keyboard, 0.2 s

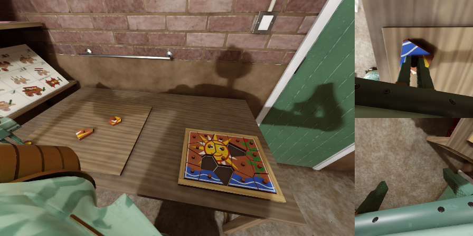R 468 283 -67, 0 100 1, -48 -1 88, 110. L -712 444 311, 1 100 0, 35 0 94, 13. Base. Head 37 42. Camera 1283, 0 67 74, 100 0 0

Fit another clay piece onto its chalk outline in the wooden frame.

L> r5 x12
